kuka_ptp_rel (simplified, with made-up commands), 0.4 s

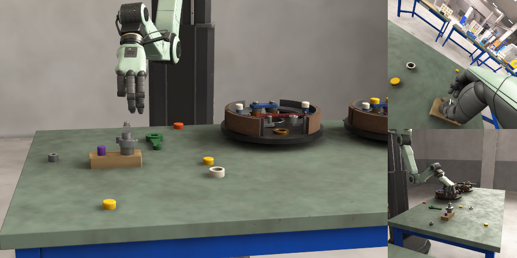R joints 10 19 101 8 -84 -11, 677 -57 982, 0 0 -100, 100 5 0, 34, tips 20 30 149, 30 83 150, 8 82 150, -13 48 80. Torso joints 734. Base. Camera 2291 192 1349, -96 -6 -26, -6 100 0

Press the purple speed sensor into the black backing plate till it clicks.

PTP_REL {A1 9.39, A2 7.35, A3 -17.37, A4 9.87, A5 5.96, A6 -17.35}
GRIP(33.5)
